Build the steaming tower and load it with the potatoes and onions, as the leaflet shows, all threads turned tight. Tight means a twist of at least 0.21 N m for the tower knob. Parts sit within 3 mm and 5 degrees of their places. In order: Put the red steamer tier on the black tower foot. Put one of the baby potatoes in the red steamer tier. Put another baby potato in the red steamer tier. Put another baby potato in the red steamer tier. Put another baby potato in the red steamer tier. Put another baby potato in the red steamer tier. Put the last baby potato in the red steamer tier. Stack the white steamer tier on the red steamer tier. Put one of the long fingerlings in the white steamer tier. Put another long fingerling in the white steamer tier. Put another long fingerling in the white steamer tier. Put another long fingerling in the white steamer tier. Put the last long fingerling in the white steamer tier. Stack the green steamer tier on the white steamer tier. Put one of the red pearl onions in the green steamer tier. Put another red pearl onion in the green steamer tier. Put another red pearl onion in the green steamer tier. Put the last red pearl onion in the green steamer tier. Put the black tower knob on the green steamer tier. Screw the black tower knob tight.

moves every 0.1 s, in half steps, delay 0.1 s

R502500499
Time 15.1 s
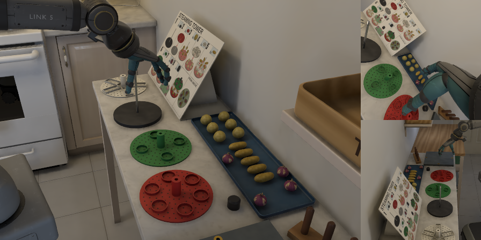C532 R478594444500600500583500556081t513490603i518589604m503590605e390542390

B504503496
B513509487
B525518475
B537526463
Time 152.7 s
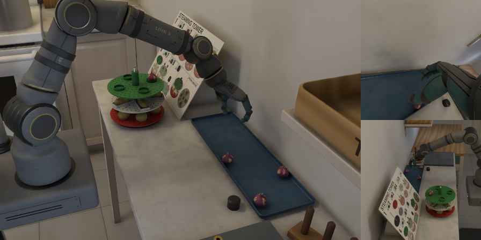C532 R541627462509598515584500446048t513509605i518569605m504569606e441554449

R595542410506512494500
R594544412507512496500
R589550416507510496500
R583556422505508496500
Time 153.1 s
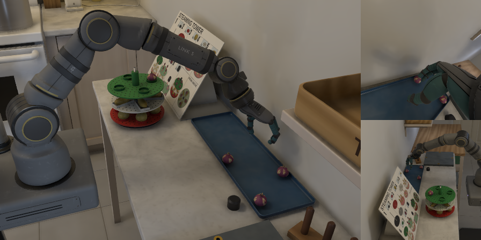C532 R557634446513597518580500439048t513509605i518569605m504569606e455562446

R563556441503506495500
R541550462
R520534483501502497500
hold
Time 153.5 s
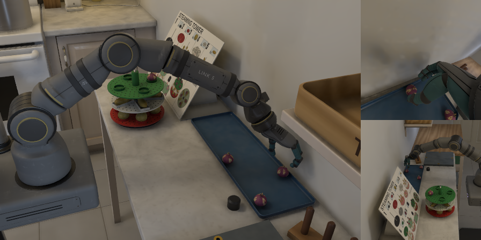C532 R569644435516597519577500436048t513509605i518569605m504569606e466573441

hold
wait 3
R498498501
hold
hold
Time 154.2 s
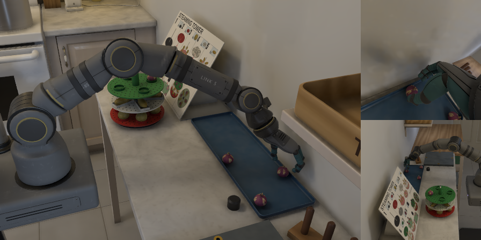C532 R570646434516597520577500436048t513509605i518569605m504569606e467575440

hold
R500516500t500502499i500497500m500497499
R498532501t500504499i500495500m500495499
R498540501m500495500
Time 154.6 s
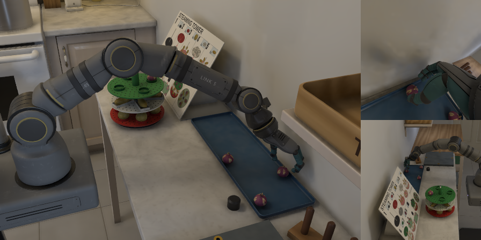C532 R570647434516597520577500436045t513510605i518568605m504567605e467575441

R500536500t500505500i500495500m500496500
R500524500t500504500i500495500m500496500
Rt500504500m500495500
Rt500504500i500496500
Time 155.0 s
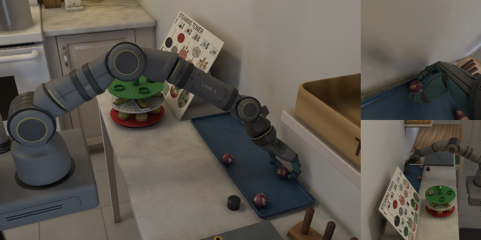C532 R570653434516597520577500436035t513515604i518562605m504562605e468577441

Rt500504500i500496500m500496500
Rt500504500i500496500m500495500
R499498498t500504500i500496500
R499494498t499501500i500496500m500495500
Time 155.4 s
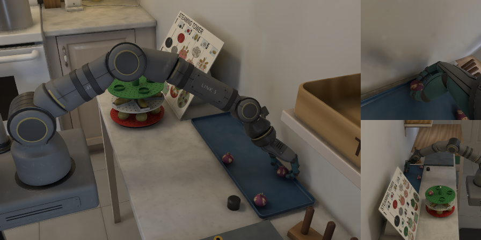C532 R570653435516597520577500436027t513518604i518558605m504557605e468578442

R500488500t499499500i500498500m500501500
R499472503t500504499m500499499
R492454509t501507499
R472438530t501508499i499498499m500497499
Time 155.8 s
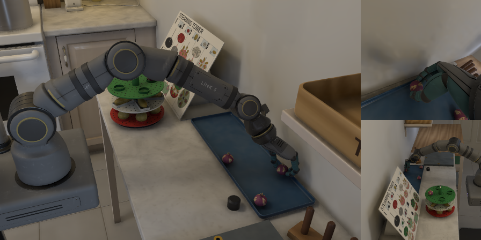C532 R570650435516597520577500436026t513518604i518556605m504556605e468577441

R450430553500498500500t500505500m500498500
R428436573500496500500
R418444580500494500500t500505499m500497499
R410452582500494500500
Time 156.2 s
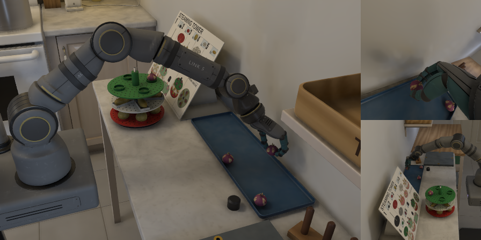C532 R561639444517597520578500437025t513519605i517557605m503556605e460567445

R406456582501494502500
R404460580501494502500
R403464578501494502500
R400466577500492500500
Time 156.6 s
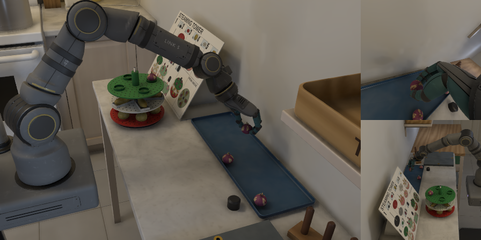C532 R545632458516596521580500440025t513519604i517557605m503556605e446557451

R398468576500492500500
R397468574499492503500
R397470572499494503500
R394470571499494503500
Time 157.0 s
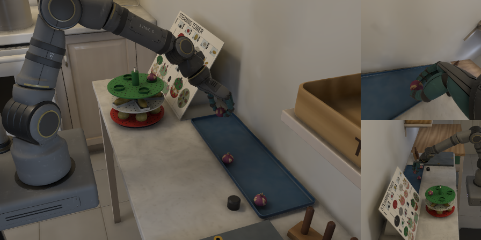C532 R527626472515597522583500444025t513519604i517557605m503556605e431550450

R391472567500492500500
R391474566500492500500
R390474564500492500500
R389476562501494502500
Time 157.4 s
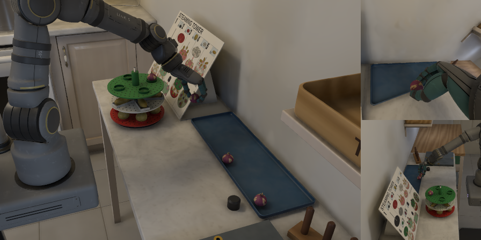C532 R508622484514597522585500447025t513519604i517557605m503556605e421545444

R388476558501494502500
R386478557501494502500
R384480553500494500500
R385488548
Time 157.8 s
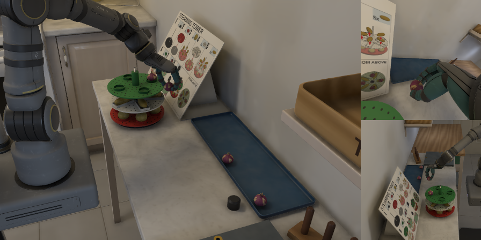C532 R488618494513596523587500451025t513519604i517557605m503556605e417543435

R394496543498496501500
R423516530
R457534516499498503500
R485540505
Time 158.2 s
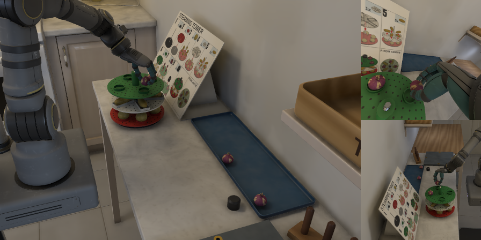C532 R471618501513597522588499452025t513519604i517557605m503556605e415543433

R496530501
R502518499
hold
hold
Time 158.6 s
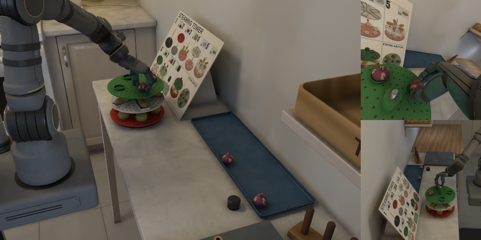C532 R470623502512597522588500453025t513519604i517557605m503556605e415543436

hold
R501498497
hold
Rt500503500i500499500m500499500
R502500499t501500500i500499500m500499500
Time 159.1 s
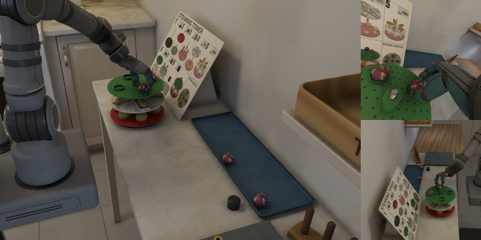C532 R470623502512597522588500453025t513519604i517557605m503556605e415543436

R502502499t500499500i500501500m500501500
Rt500498500i500502500m500502500
R503486497t500498500i500503500m500503500
R507460496t500497500i500503500m500503500
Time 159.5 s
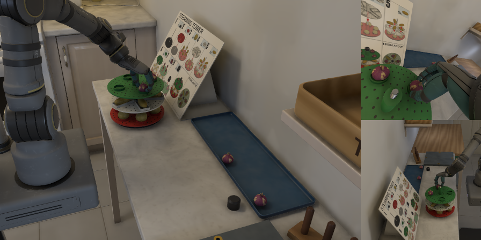C532 R470623502512597522588500453028t513517605i517558605m503557605e415543436

R528446481498502501500t500492500i500509500m500510500
R558452457495504504500i500509500m500510500
R585470436493508504500
R599490421491510505500m500504500
